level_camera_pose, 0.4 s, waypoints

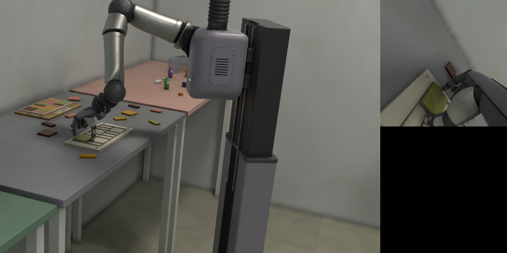R -304 578 1628, -4 99 13, -95 -7 30, 36, tips 12 6 104, 11 72 106, 5 38 53, -9 36 47. Base. Camera 605, 3 30 95, 100 -9 0
R424645657496599513405493530036t500500500i500500500m500500500r500500500 B500500500

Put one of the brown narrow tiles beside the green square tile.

R418639663498599510406494535046t500493500i501507500m500498508r500498506
